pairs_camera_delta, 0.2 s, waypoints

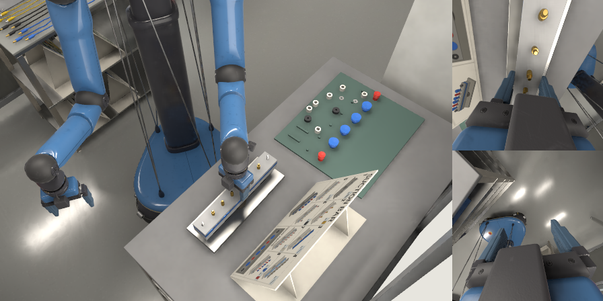R -456 166 1214, 4 54 84, -96 25 -11, 94. L 32 121 1247, 4 54 84, -74 -55 39, 52. Base. Camera 1207, -4 -54 -84

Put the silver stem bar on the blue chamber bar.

R: position x=+0 y=+0 z=+0 | L: position x=+0 y=-1 z=-2 rotation rx=+0.2 ry=-0.2 rz=+0.3 grip=+12
